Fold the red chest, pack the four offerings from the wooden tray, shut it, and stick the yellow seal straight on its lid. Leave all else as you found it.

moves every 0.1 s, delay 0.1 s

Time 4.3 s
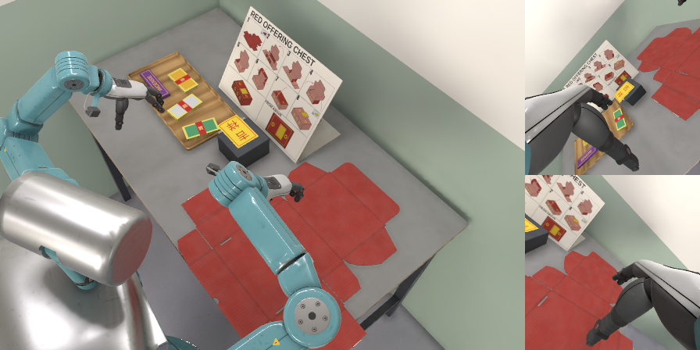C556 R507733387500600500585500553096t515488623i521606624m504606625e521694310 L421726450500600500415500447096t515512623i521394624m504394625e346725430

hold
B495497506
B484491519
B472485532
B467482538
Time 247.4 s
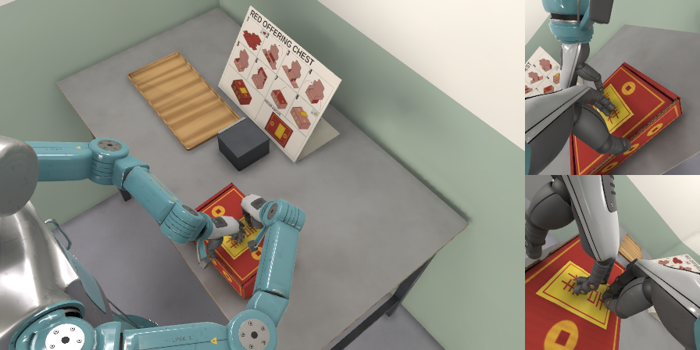C556 R494769396497600505446494584000t513542621i522549625m503548624e494716307 L476769378493600494424490435062t515488625i521409625m505414625e407727415

L489505490i501507500m499503501e500499502
L489505490i501510501m499503501e500499501
L489505489498500502500i501511501m499502500e500498500
L491505492i501509500m500502500e500499500
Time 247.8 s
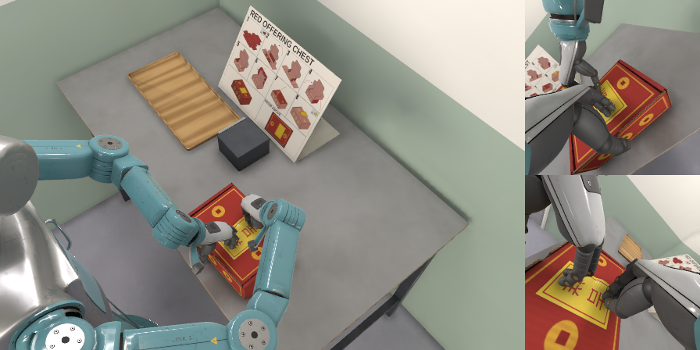C556 R494769396497600505446494584000t513542621i522549625m503548624e494716307 L472769374491599492424489436059t515489624i522414625m504417626e408726416

L494505496m500502500
Li500505500m500501500
Li499501500
Li499498500
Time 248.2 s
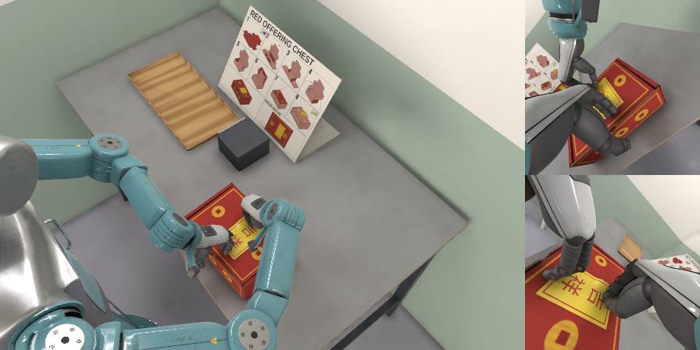C556 R494769396497600505446494584000t513542621i522549625m503548624e494716307 L470769372491599491424487436055t515489625i522421625m504417625e408725416

R502504499 L500503500i499497500
R503497498 L501496500e504492502
R505491496 L504490500500501501500e508483503
R509492490500502500500t501500500 L512492499500502501500e510479499
R512499485 L518500497m500499500e510482494
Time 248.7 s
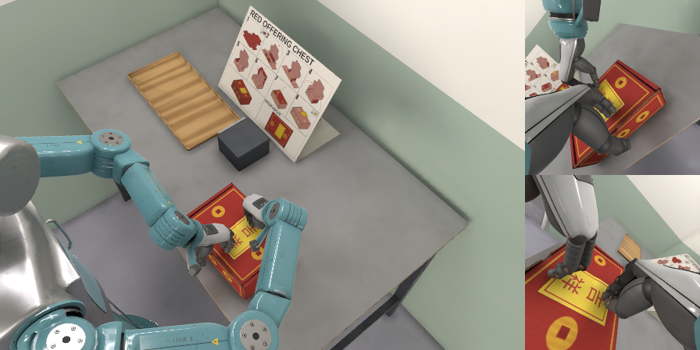C556 R496767394497600505447495584000t513542621i522550625m503551626e494715306 L471766372489599491424486437055t515489625i521418625m504418625e409722417

R510509488500501500500 L514508498500501500500e506492494
R504513495 L506512499
R500509500 L500509501
hold
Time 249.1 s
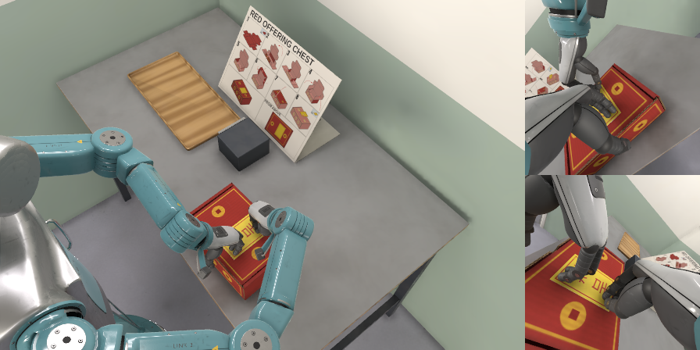C556 R499769391497600505448494585000t513542621i522550625m503549625e495716302 L476769371490599492423487438055t515489625i521419625m504418625e412718415

Rm500501501
Ri500499500 Li500499501
hold
R499501501 L498501502
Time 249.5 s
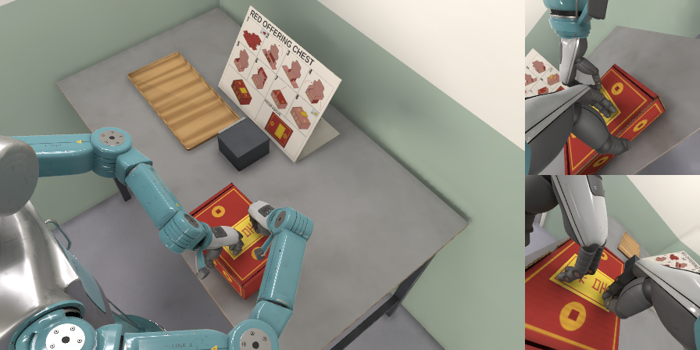C556 R499769391497600506448494585000t513542622i522549625m503549624e495716302 L476769371490599492423487438056t515489625i521418625m504418625e412718415

R496494506 L496493506499499501500m501500500
R488490515499499500500t501501501 L491490514i500499500
R478492526500499500500 L483493522
R477502526m500499499e496499521 L482502521
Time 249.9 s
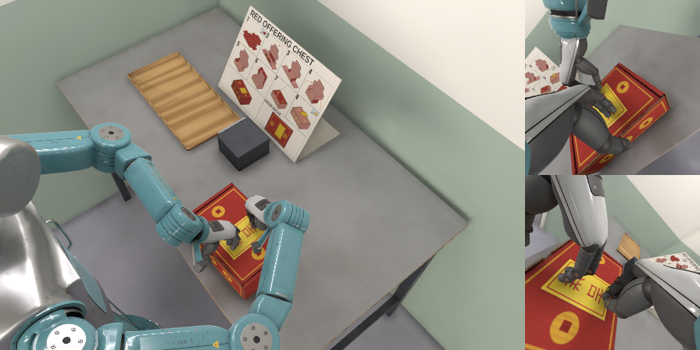C556 R496767395497600504447495585000t513542622i522550625m503550626e495715305 L473766375490599491423487437056t515489625i521417626m505418625e411717418

R486512516t501501500 L489512513i500501500m499500500
R496513505 L496514504
R500508500t501501500m501499500
Rt502505499i499497499m501499500
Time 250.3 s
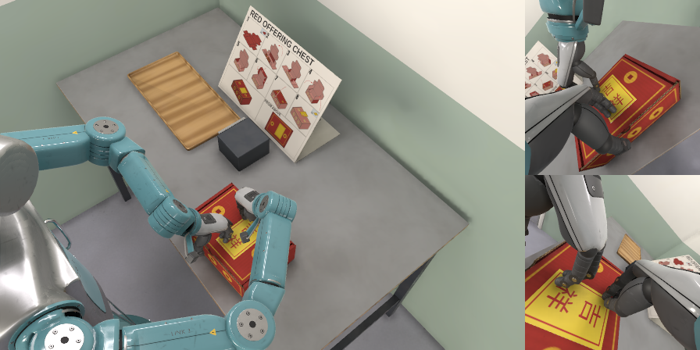C556 R490769401497600505447494585000t513542623i522550625m503549624e493716311 L469769380491599491423487437056t515489625i521418626m504418625e406719424

Rt503512496i498492497m501496499 L499505500500500502500
Rt503519492i498488494m501494497
Rt503518493
R500503498i497490495m500495497 L499503500t500503500i500497500m500497500
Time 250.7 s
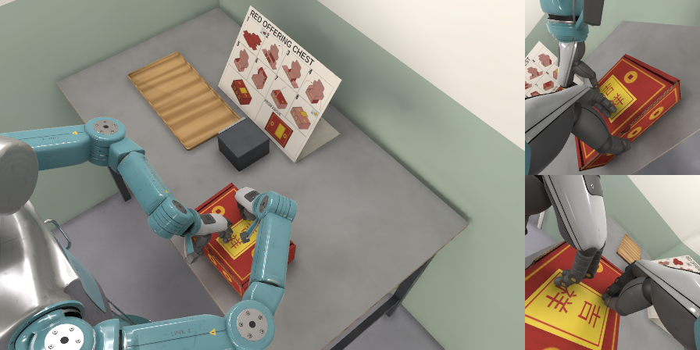C556 R490769401497600505447494585000t514545622i524547625m504549624e493716311 L469769380491599492423488437056t515489625i521418626m504418625e406719424

R500492498t503510497i496494497m500498499 L499491500i500496500
R502479496t502500500i497500499m500503500 L498478502500501501500i500496500e504483507
R507472491t502488502i499514502m500511501 L490471512502503496500e496478521
R511476483500501500500t502493502i499505500m500504500 L479475524505506492500t500499500e483483533
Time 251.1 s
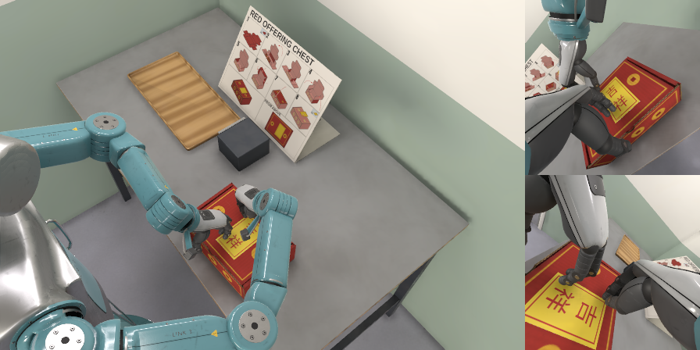C556 R491764400497600505447494585000t513545622i522550625m504552625e494714310 L468763381491599492423488438061t515491625i521414626m504415625e407717425

R518484473501501501500t502488502i500509500m500507500 L472482535507508490500t500495500i500503500m500502500e471490541
R524489464501502501500t501495501i500502500m500502500 L468488540508509489500t500498500i500502500e462492545
R527492459501502501500t500492500i500508500m500507500 L466491541508509488500t500498500i500501500m500501500e454492544
R526492460501502501500t500498500i500502500m500502500 L468491539508509488500t500494500i500504500m500503500e451492539
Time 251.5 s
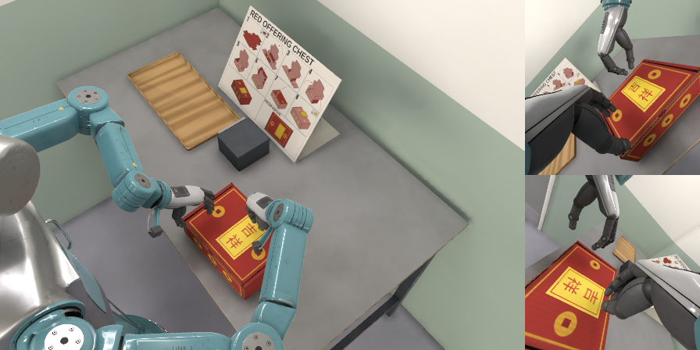C556 R499757388497600506449493586010t515535624i521559625m504559625e496711300 L456756396506600503415507447057t515488625i521416626m504416625e395711441

R526492460501502501500t500493500i500507500m500507500 L479494524505506493500t500499500i500501500m500501500
R526493460501502501500t500498500i500502500m500502500 Lt500501500i500501500
R528493459501502501500t500493500i500507500m500507500 L500500500
R526493462501502501500t500493500i500507500m500507500 L501500500500500500500
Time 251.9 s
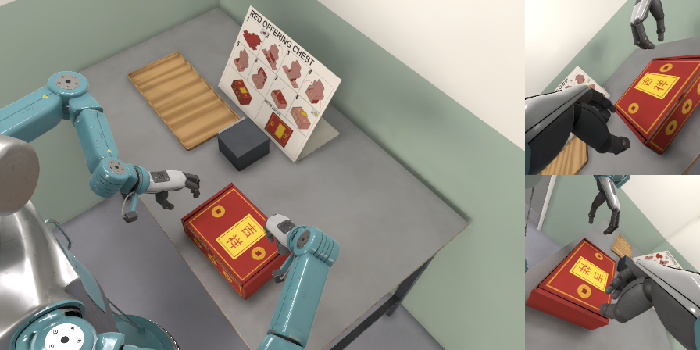C556 R511754371496600508452491587020t515529624i521565625m504565625e497709286 L449754404515599508413517454054t515487625i521418626m504418625e381709452

R515495476i500506500
L500501500t500501500
hold
hold
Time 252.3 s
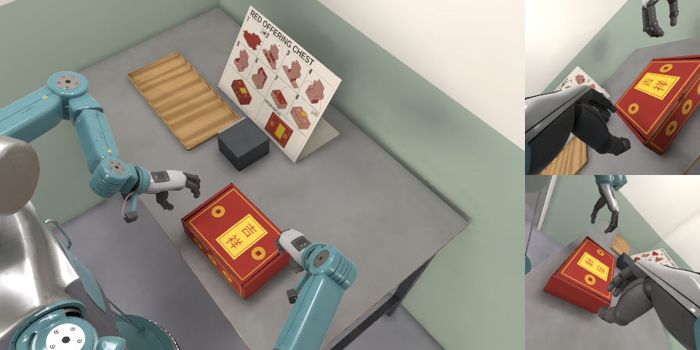C556 R516752363495599509453490588033t515523624i521571625m504572625e496708279 L449754404516598508413517454056t515488625i521418626m504418625e381709452

R500500500
hold
hold
hold
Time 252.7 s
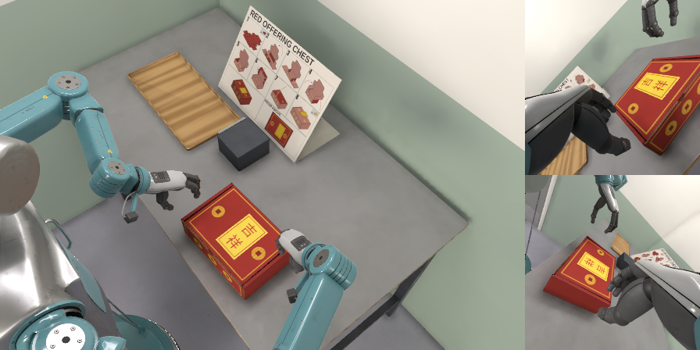C556 R516752363495599509453490588034t515523624i521571625m504572625e496708279 L449754404515598508413517454056t515488625i521418626m504418625e382709452

hold
hold
hold
hold
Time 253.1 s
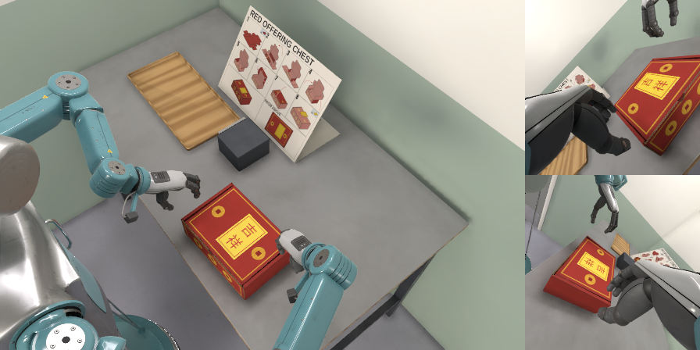C556 R516752363495599509453490588034t515523624i521571625m504572625e496708279 L449754404515598508413517454056t515488625i521418626m504418625e382709452

done
